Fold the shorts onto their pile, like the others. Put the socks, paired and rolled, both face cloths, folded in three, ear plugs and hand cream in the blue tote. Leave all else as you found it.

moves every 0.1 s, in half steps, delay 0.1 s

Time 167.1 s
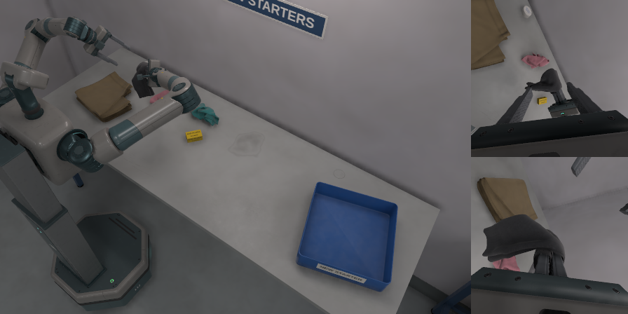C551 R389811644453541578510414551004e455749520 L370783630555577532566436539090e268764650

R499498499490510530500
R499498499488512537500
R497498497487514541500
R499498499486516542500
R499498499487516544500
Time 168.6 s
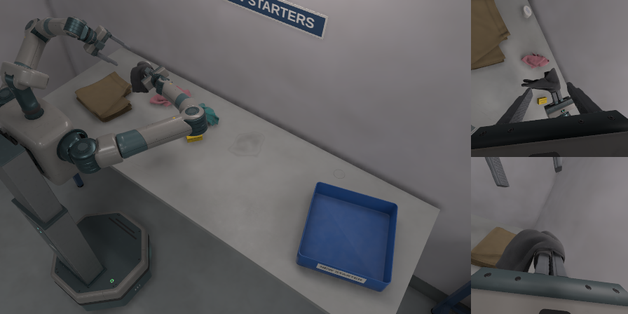C551 R389810645450523584578470555004e462776515 L370783630555577532566436539090e268764650

R497498497477512542500
R497496497476510541500
R497498497476510541500
R500498497476510541500
R500498497476510541500
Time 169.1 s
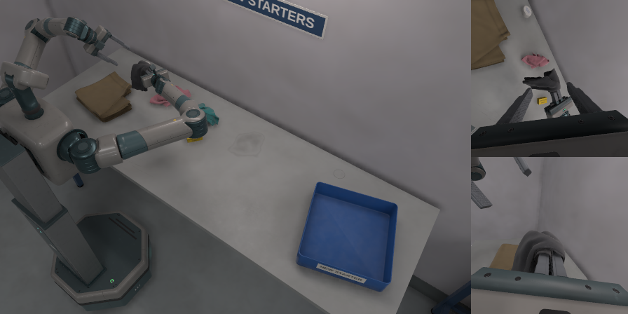C551 R389810645450522584586503551004e463779514 L370783630555577532566436539090e268764650

R500498497478510541500
R499498499478510541500
R499498499476510541500
R499496499476510541500
R497498497476510541500
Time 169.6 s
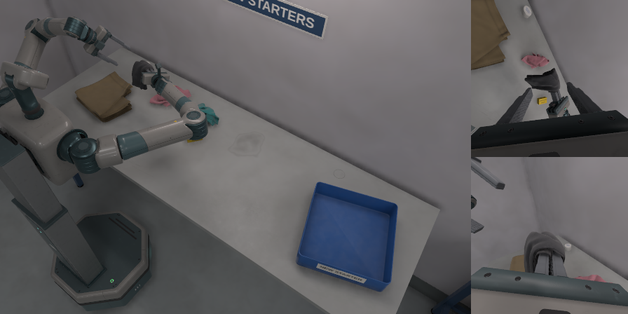C551 R389810645450522584584535541004e463781514 L370783630555577532566436539090e268764650

R497498497476512541500
R499498496476512541500
R500498497477512542500
R500498497478510541500
R499498499478510541500e500508500
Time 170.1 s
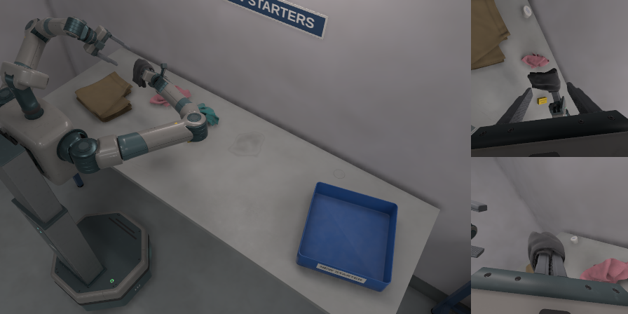C551 R389810645450522584572564526004e463784514 L370783630555577532566436539090e268764650

R497498497477510539500
R497498497476510541500
R497498497476510541500
R497498497477510539500
R500498497480510534500
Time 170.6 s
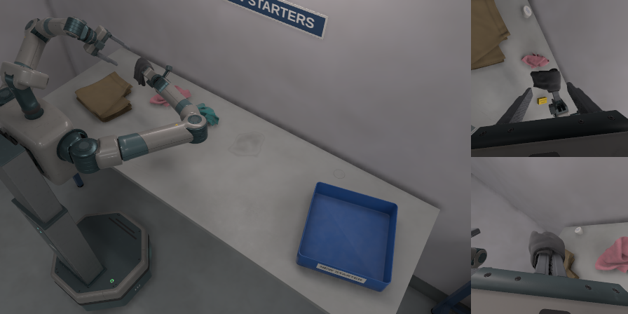C551 R389810645450521584552585510004e463786513 L370783630555577532566436539090e268764650

R499498496484508527500
R499498496491504517500
R497498497
hold
hold
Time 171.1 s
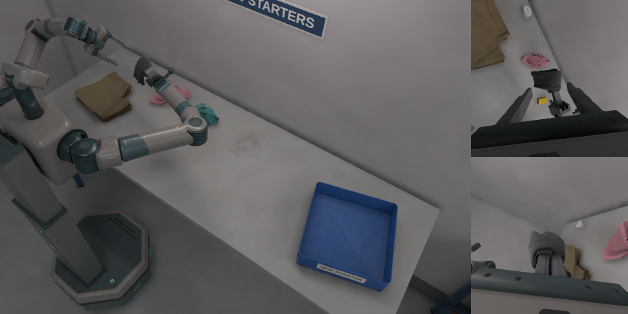C551 R389810645450521584539592500004e463789513 L370783630555577532566436539090e268764650

hold
hold
hold
R494498497
hold
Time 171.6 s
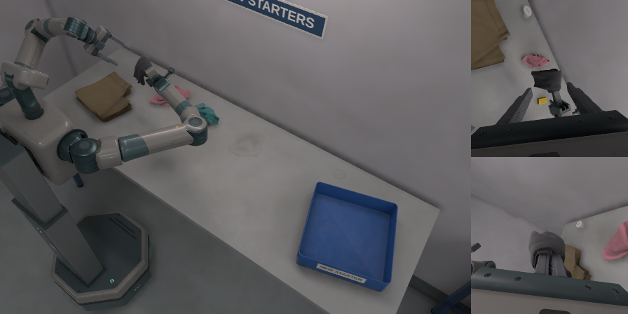C551 R389810645450521584539592501004e463789513 L370783630555577532566436539090e268764650

hold
hold
hold
hold
hold
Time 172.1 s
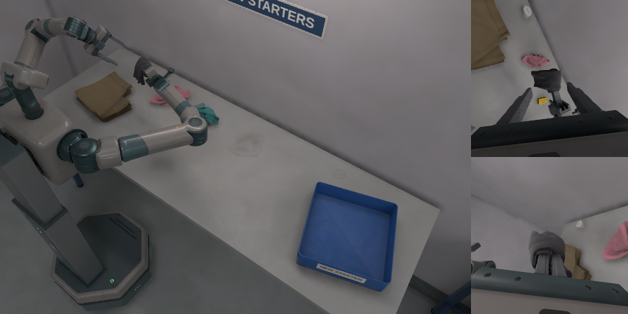C551 R389810645450521584539592501004e463790513 L370783630555577532566436539090e268764650

R497498497499502510500
R497498497496502518500
R497500497493502532500
R499500496491504540500
R499502496490504547500
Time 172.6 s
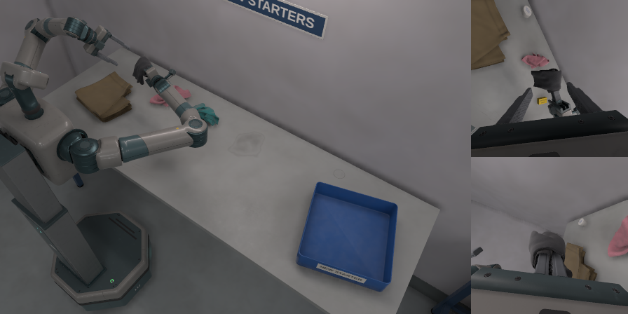C551 R389810645449518584529596498004e463792513 L370782630555577532566436539090e268764650

R499500496490504547500
R499498499490504549500
R497498497490504547500
R497500497490504549500
R497498497491504548500
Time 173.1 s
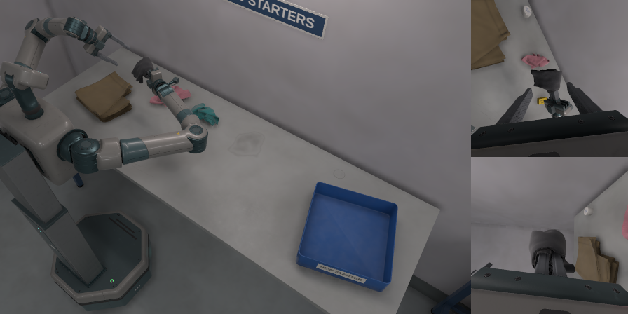C551 R389811645447507585497599490004e462800511 L370783630555577532566436539090e268764650

R497496497490504549500
R497496497488504548500
R497496497487504547500
R497496497483502545500
R497496497480500545500
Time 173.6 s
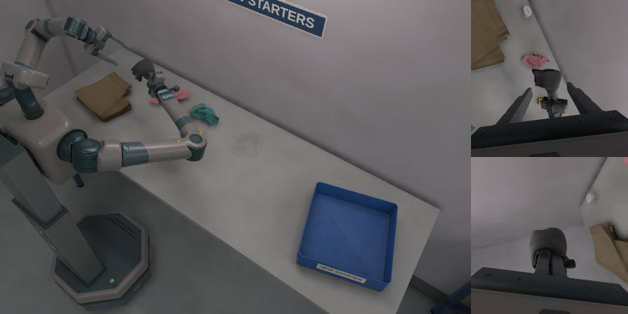C551 R389811645449497586464591482004e460811510 L370783630555577532566436539090e268764650

R497494497478498544500e504480507
R497496497477498542500e503486506
R494498497476498541500e492524497
R496498496474498542500e484544498
R496498496476498544500
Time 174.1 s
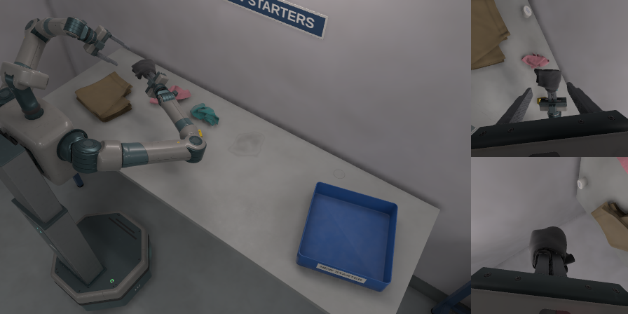C551 R389810645449495586439573468004e459814509 L370783630555577532566436539090e268764650

R496496496476498544500e496510501
R493494496477498542500e500498503
R493496496476498541500e501494504
R494496497474496542500e497498506
R496496496474498542500
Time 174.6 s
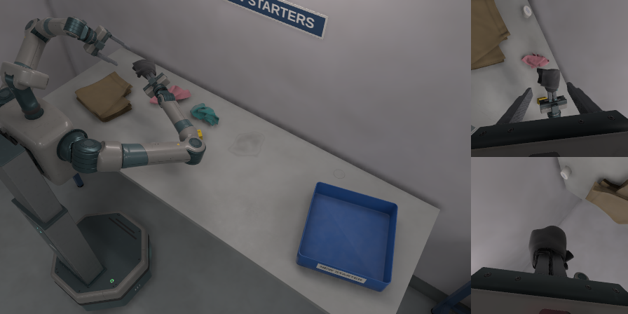C551 R389811645449495586422545457004e458817509 L370782630555577532566436539090e268764650

R496496496474498545500
R496496496474498545500
R497496497474496542500
R497496497476496541500
R497496497474496542500
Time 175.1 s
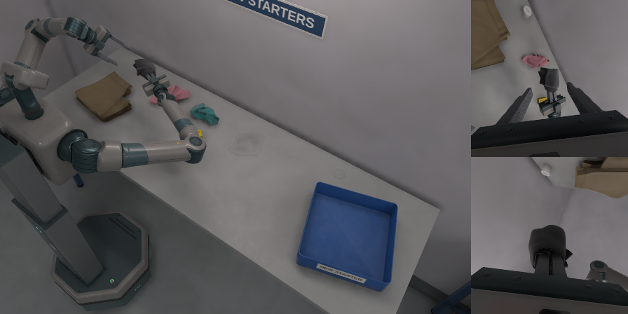C551 R389810645449495586414512450004e459815509 L370783630555577532566436539090e268764650

R497498497476498544500
R499496499476498544500
R499498499476498544500
R499496499476498541500
R497498497476498541500
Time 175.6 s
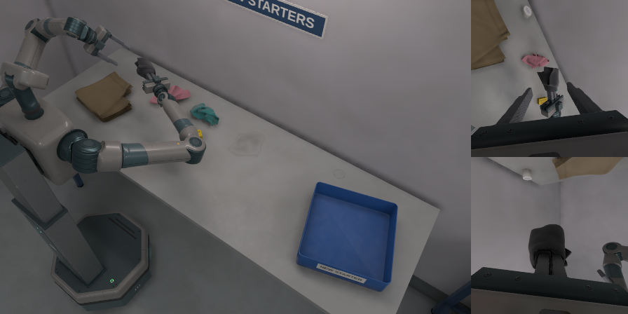C551 R389810645449494586417477449004e459816509 L370783630555577532566436539090e268764650

R499498496476498541500
R499498496474498542500
R500498497474498542500
R499496499474496542500
R499496499476496544500
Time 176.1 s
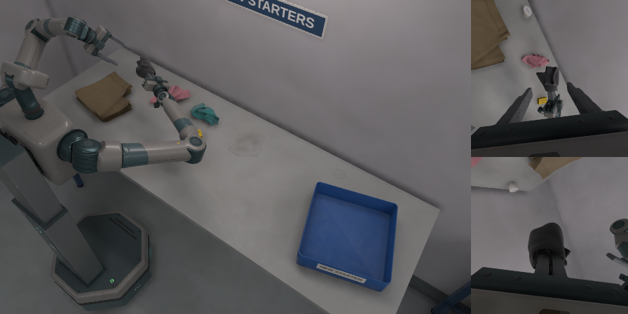C551 R389810645450495586429446455004e459815509 L370782630555577532566436539090e268764650

R499496499476496544500
R499498499476498541500
R499498499480498534500
R497498497484500527500
hold
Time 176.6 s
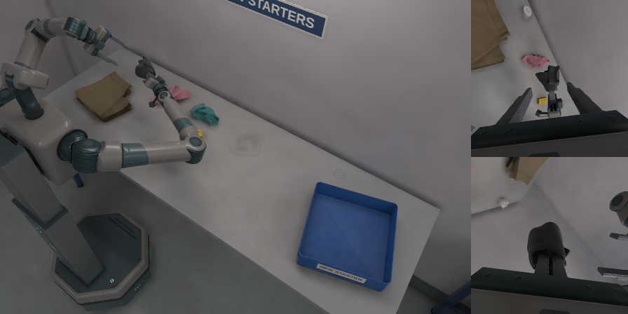C551 R389810645449495586449422465004e459815509 L370783630555577532566436539090e268764650

R499498496
hold
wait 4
R500496500
hold
hold
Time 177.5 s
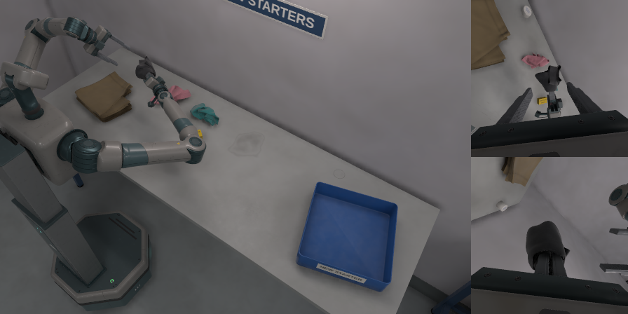C551 R389810645450495586452418467004e459815509 L370783630555577532566436539090e268764650

R500498497
hold
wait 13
R497498497504500493500 L503500500499500504503
R497498497509500486500 L507502504496500507506
R497500497514500475500 L514506509493500513500
